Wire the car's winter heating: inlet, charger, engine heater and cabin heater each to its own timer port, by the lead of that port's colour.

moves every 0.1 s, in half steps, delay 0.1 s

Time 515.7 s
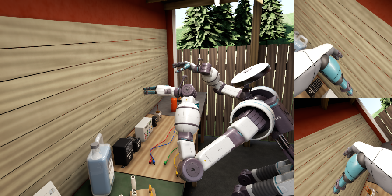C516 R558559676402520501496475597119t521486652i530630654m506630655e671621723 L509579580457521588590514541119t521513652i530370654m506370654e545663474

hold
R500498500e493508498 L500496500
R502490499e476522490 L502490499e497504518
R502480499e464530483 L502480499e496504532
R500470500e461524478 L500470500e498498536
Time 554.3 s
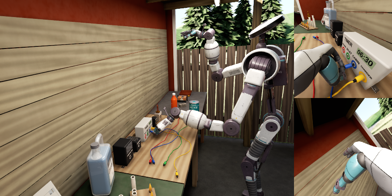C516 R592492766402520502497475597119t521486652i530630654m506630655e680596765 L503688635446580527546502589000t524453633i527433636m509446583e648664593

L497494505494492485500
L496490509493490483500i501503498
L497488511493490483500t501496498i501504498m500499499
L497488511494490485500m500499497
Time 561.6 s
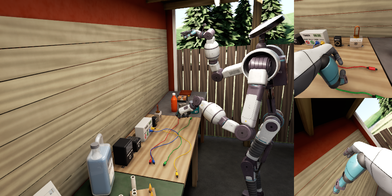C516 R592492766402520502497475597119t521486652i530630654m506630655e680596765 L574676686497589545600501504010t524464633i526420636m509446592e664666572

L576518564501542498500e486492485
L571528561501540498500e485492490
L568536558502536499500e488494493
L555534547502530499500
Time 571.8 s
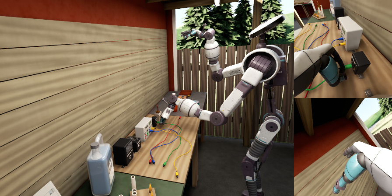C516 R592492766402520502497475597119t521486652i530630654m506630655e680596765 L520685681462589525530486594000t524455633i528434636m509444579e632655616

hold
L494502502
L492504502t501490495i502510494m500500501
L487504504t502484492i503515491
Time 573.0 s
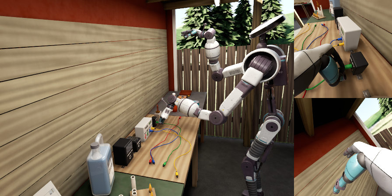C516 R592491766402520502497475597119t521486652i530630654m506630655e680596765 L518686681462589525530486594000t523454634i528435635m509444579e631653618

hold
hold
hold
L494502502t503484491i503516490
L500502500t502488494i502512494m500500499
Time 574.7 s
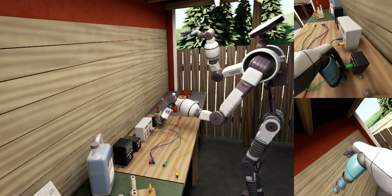C516 R591492766402520502497475597119t521486652i530630654m506630655e680596765 L519686681462589525530486594003t524459633i527426636m509446589e632654617

Lm500500503
hold
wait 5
L504494499
L512486497
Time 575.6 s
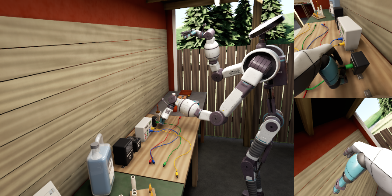C516 R592492766402520502497475597119t521486652i530630654m506630655e680596765 L519686681462589526530486594010t524463633i526420636m509446593e632654617

L519472495
L527458493500502500500
L532452497498510501500e506508476
L540462508499522502500e510510462
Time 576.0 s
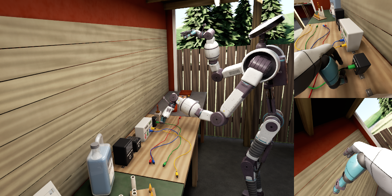C516 R591492766402520502497475597119t521486652i530630654m506630655e680596765 L523681680462589526530486594010t524463633i526420636m509446593e633656615

L543480519499532502500e515514456
L543492528499538502500e519514455
L540500531499540502500e516512454
L540502532499542504500e514510453
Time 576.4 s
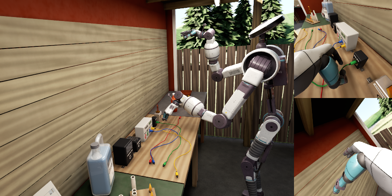C516 R592492766402520502497475597119t521486652i530630654m506630655e680596765 L531676683466589531548488587010t524463633i526420636m509446593e636658607

L540502531501542504500e511508451
L540502531501542504500e509506452
L537500529501540504500e506502455
L538500531499540504500
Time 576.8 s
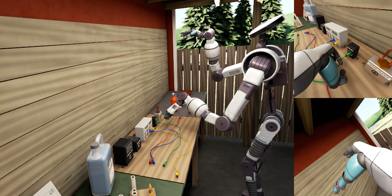C516 R592492766402520502497475597119t521486652i530630654m506630655e680596765 L539676690474588539571490570010t524463633i526420636m509446593e638660598

L540502531499542502500
L540502531499542502500
L538500531501542502500
L538502531501540502500e491490459
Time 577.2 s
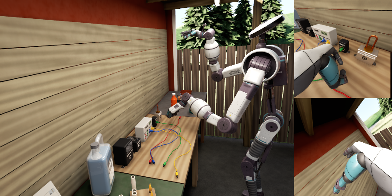C516 R592492766402520502497475597119t521486652i530630654m506630655e680596765 L548676697483588544588493547010t524463633i526420636m509446593e639659590

L538502533501542504500e487488460
L536502532501542504500e484486463
L538508533501542502500e485486467
L536510534501540502500e483484469
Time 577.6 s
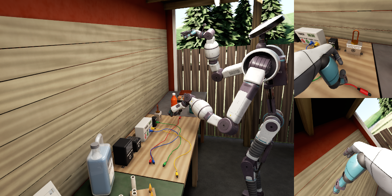C516 R592492766402520502497475597119t521486652i530630654m506630655e680596765 L556677703494588547598496521010t524463633i526420636m509446593e637657582

L538516533499540504500
L536524532499542504500
L536528532501540502500
L531526529501536502500
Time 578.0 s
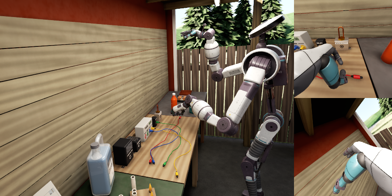C516 R592492766402520502497475597119t521486652i530630654m506630655e680596765 L565680710505589546600499493010t524463633i526420636m509446593e633654577

L525522524501530502500
L517518516500522500500
L511510509502512499500
hold
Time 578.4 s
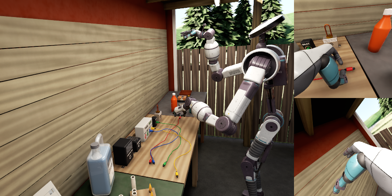C516 R592492766402520502497475597119t521486652i530630654m506630655e680596765 L570685714513589543596500472010t524463633i526420636m509446593e630652575

L501502502
L498500501500500500500
hold
L498502501
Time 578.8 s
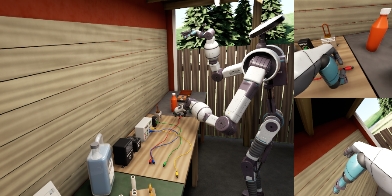C516 R592492766402520502497475597119t521486652i530630654m506630655e680596765 L571685715514589544595500470010t524463633i526420636m509446593e630652575

L493512506500504500500
L491522511500508500500
L491530511500508500500
L492530508
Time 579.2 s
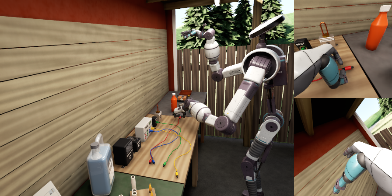C516 R592492766402520503497475597119t521486652i530630654m506630655e680596765 L570688716515589543594500467010t524463633i526420636m509446593e629651576

L495526504500502500500
L498520501
hold
L502506499
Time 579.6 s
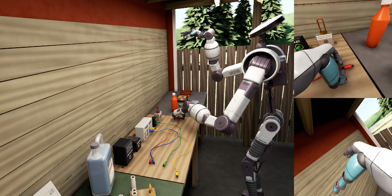C516 R592492766402520502497475597119t521486652i530630654m506630655e680596765 L569693717516589543594500465010t524463633i526420636m509446593e629652577

L500502500
hold
hold
L500504500
L500506500
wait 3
L500506500500498500500t499496501i500504500
Lt500495501i501505500e498500501
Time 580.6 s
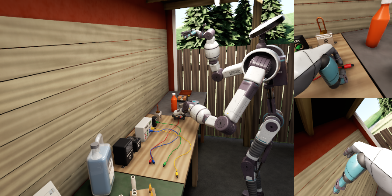C516 R592492766402520502497475597119t521486652i530630654m506630655e680596765 L569693717516589543594500465009t524463633i526420635m509446593e630652577

L500504500500498500500i501505500
Li500505500
Lt499498500i500505500
Lt499498500i500505500
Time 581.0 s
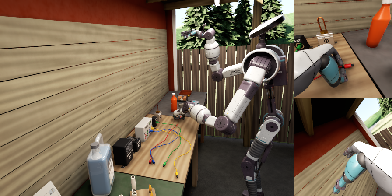C516 R592492766402520502497475597119t521486652i530630654m506630655e680596765 L569693717516589543594500466002t525459633i527426635m509446593e629652577

Lt499497500i501505500
Lt499497500i501505500
Lt499500500i500501500
Lt499498499i500503498m500500498
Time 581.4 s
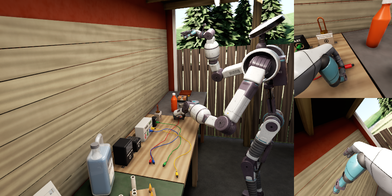C516 R592492766402520502497475597119t521486652i530630654m506630655e680596765 L569693717515589543594500466000t525456633i528432636m509446593e629652577

Lt500495498i501505497m500501496
Lt500494498
L500504500m500500496
L500494500500498500500i501505498m500500496
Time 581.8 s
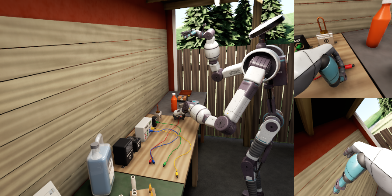C516 R592492766402520502497475597119t521486652i530630654m506630655e680596765 L569694717515589543594500466000t525455632i528433635m509446590e629652577

L500478500500496500500m500500496
L498462501502490499500m500500496
L498454499505482496500t499497499i500503498m500500496
L498462499507472494500i500503499m500499497
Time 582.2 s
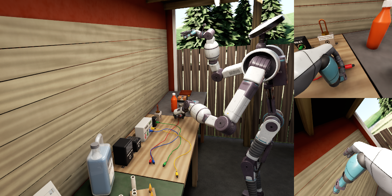C516 R591492766402520502497475597119t521486652i530630654m506630655e680596765 L569690717514589544595500469000t525455633i528434635m509446585e630652577

L498472499509468493500
L498482499510464493500i501504498
L495488497511462495500t500496499e543528528
L495488497509462495500t501495498i501505497m500499498e543528534
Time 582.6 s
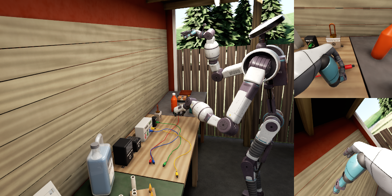C516 R592492766402520502497475597119t521486652i530630654m506630655e680596765 L568683716508585552599497490000t524455633i528433636m509445582e637657581

L495488497509462493500t501494498e544526538
L495488497509462493500i501506497m500499498
L493488498509462493500
L493492498509464495500m500500499
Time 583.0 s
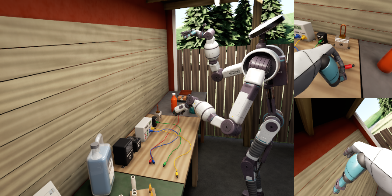C516 R592492766402520502497475597119t521486652i530630654m506630655e680596765 L566680716498581558598492515000t524455633i528433636m509444580e645662588

L491496498509462495500
L489496497509462493500
L486498496510462493500e520508542
L484500494509462493500e499500527
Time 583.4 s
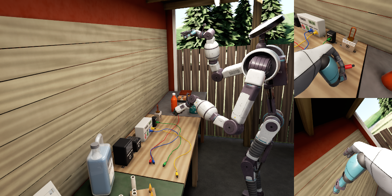C516 R592492766402520502497475597119t521486652i530630654m506630655e680596765 L564678715486577562591485539000t524455633i528434636m509444579e654666597

L481502493509462495500e484494519
L480500495509464493500e478492519
L479506493509464493500t500495498i501505497e474490518
L477506492509462493500t500496498i501505498e472490520
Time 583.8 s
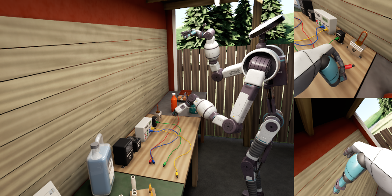C516 R592492766402520502497475597119t521486652i530630654m506630655e680596765 L560678714473574562578478559000t524455633i528434636m509444579e652666602

L477506492510462493500i500504498e472488520
L474508495510464493500m500500501e469486521
L468510496509466493500i501504498e473486528
L460518499507470494500t500497499e480488539
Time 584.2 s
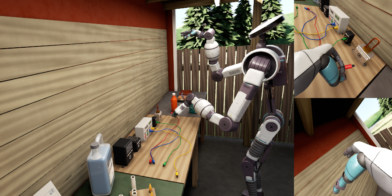C516 R592492766402520503497475597119t521486652i530630654m506630655e680596765 L554679713461571559559470575000t524455633i527434636m509444579e647663605

L449522504505474495500m500501502e467482532
L446526507505480496500m500501503e457476524
L446524507503484497500t500496498e463478523
L456522506503490497500
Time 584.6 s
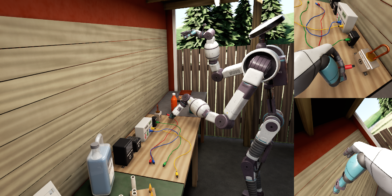C516 R592492766402520503497475597119t521486652i530630654m506630655e680596765 L545683713453570554543465583000t524455634i528434636m509445581e640660611

L464518506502492499500t501495498i501505497m500499498
L476512504i501506497
L488504503500498500500t501494497m500499497
Lt500496498i500504498
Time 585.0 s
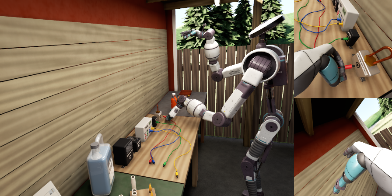C516 R591492766402520503497475597119t521486652i530630654m506630655e680596765 L537687714451569552538463585000t524455634i528434636m509444581e637658616

Lt500497498i500503498m500501500
Lm500501502
Lm500501503
L491496507500498500500m500500503
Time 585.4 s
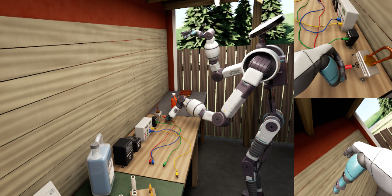C516 R592492766402520502497475597119t521486652i530630654m506630655e680596765 L536687714451570552537463585000t524455633i528434636m509445580e637657616

L484494511
L482496511
L489506505
L492508502
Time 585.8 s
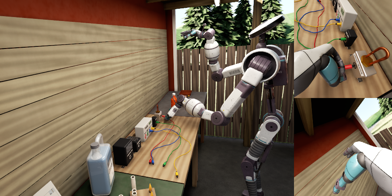C516 R592492766402520503497475597119t521486652i530630654m506630655e680596765 L534687716450570552537463585000t524455633i528434636m509445583e636656619

L494506500
L496506499
L498506501
L498504501499498498500
